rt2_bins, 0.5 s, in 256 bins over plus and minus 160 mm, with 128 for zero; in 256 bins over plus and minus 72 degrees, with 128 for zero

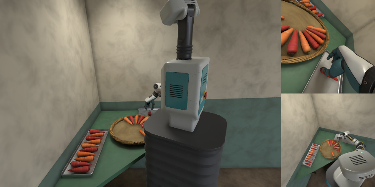R 424 -475 93, 2 1 -100, 84 54 2, 19, tips 15 23 124, 16 71 125, 6 43 74, -10 41 66, -21 39 60. Base. Camera -201 662 717, 50 -80 -34, -86 -52 -5

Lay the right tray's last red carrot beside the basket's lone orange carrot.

0 138 109 111 128 130 124 205 128 128 128 128 128 128 128 128 128 128 128 128 128 128 128 128 128 128
